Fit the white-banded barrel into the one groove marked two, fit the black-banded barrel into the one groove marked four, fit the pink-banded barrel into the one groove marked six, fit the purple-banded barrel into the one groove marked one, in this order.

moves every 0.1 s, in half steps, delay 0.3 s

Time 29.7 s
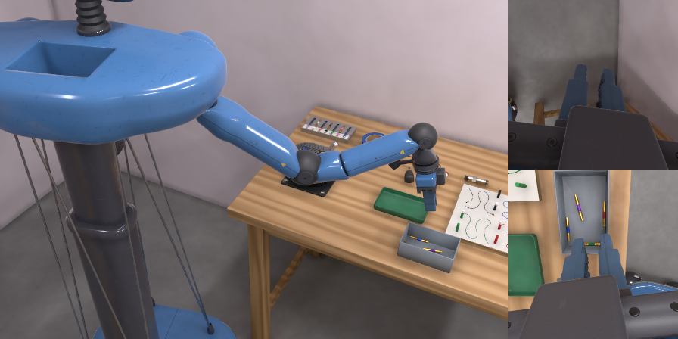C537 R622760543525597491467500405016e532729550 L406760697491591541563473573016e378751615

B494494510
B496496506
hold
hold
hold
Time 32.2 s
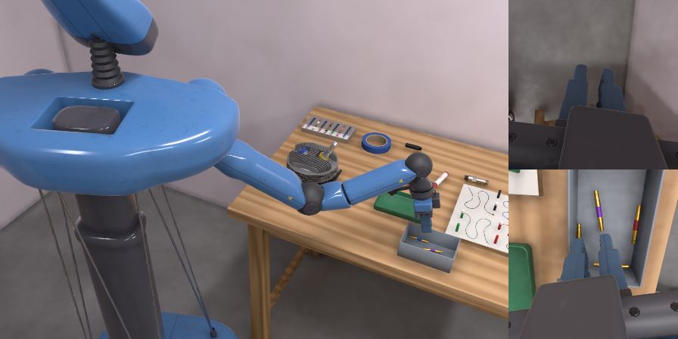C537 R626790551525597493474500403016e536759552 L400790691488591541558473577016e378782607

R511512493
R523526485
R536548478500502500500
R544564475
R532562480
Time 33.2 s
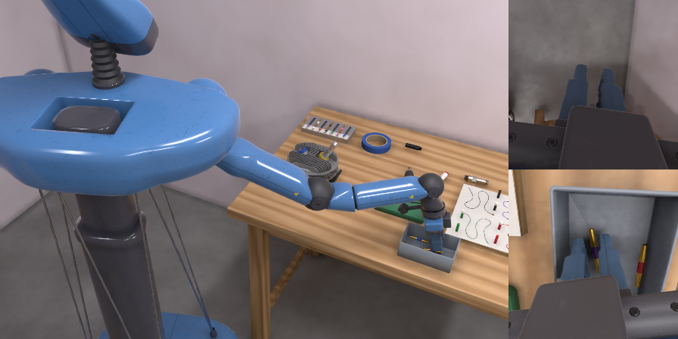C537 R636805546525597493473500404016e541752550 L400790691488591541558473577016e378781607

hold
hold
R498500500500500500484
hold
hold
hold
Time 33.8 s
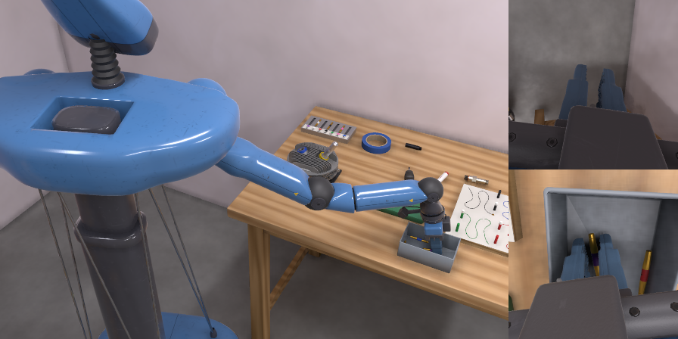C537 R636808546525597493473500404016e541752550 L400791691488591540558473577016e378781607

hold
hold
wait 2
R500492500
R500482500
R500462498
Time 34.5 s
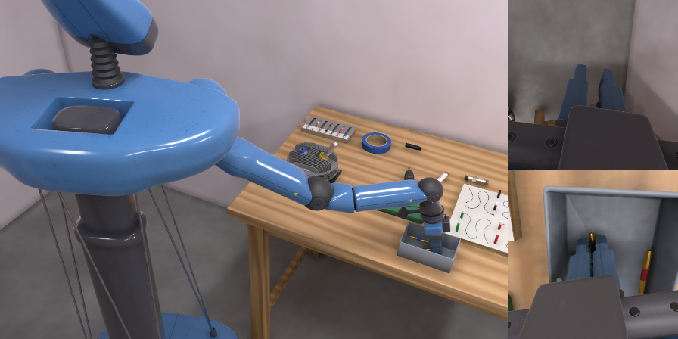C537 R636808546525597493473500404007e541752550 L400791691488591540558473577016e378781607

R498444500
R495422513500496502500
R489412529500490504500
R478428559498482504500
R467452584499474506500
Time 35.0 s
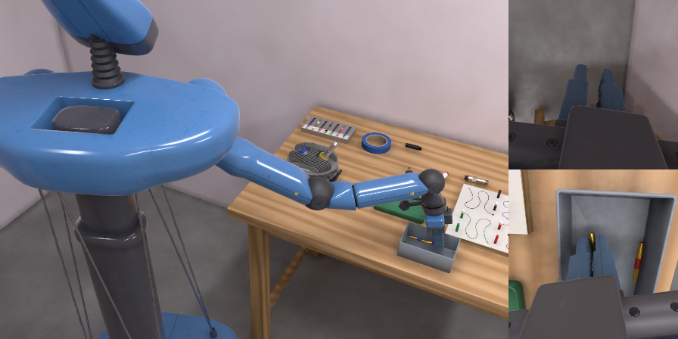C537 R636798546525597493473500404007e541752550 L400791691488591540558473577016e378781607

R461474599499468506500
R459484603499466506500
R459492605499464506500
R459494603499464506500
R459494603501466506500
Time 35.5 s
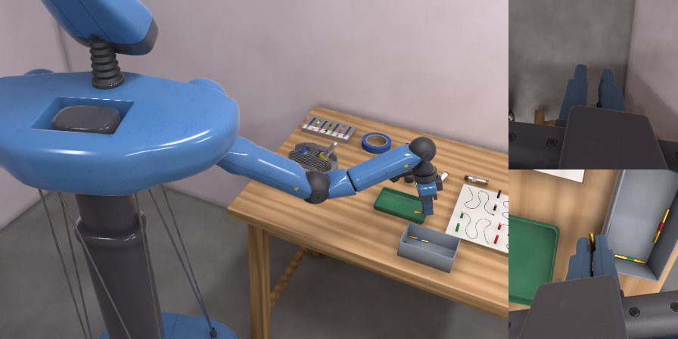C537 R628784566522597497495498400007e540753557 L400791691488591540558473577016e378781607

R459494603500466504500
R461492603500466502500
R459494603502466502500
R461492603502466500500
R461492603502466500500
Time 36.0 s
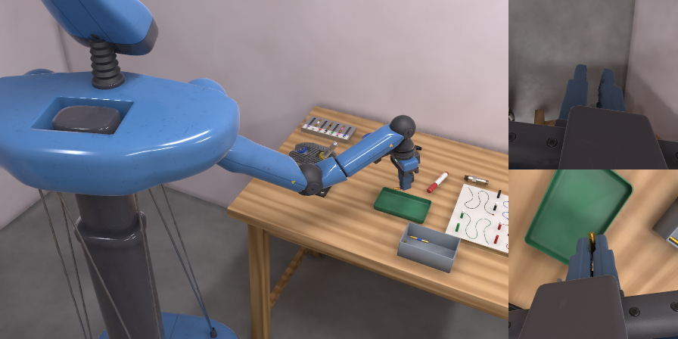C537 R617782595518598503528497404007e536755570 L400791691488591540558473577016e378781607

R459492603502464502500
R459494601502464504500
R459494601500466504500
R459492601500466504500
R461492599502468504500
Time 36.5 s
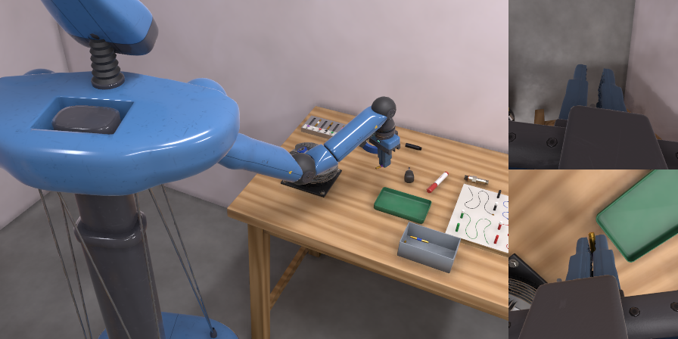C537 R605780623515598510558499419007e532755583 L400791691488591540558473577016e378781607

R464492591502470502500
R471494568502476500500
R483496544502484500500
R492498521
R499498506502498500500
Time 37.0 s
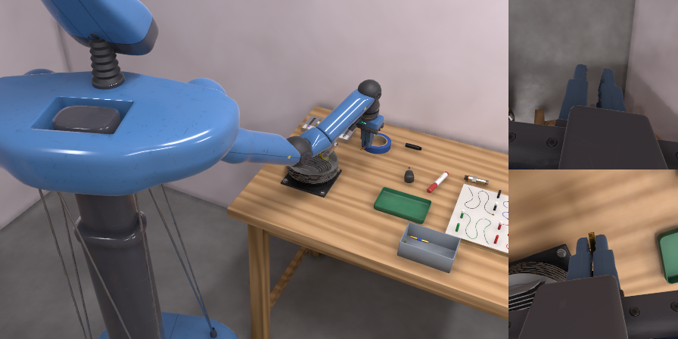C537 R595778649509599514580501440007e529748595 L400791691488591540558473577016e378781607

hold
hold
hold
B501502499
B504505497
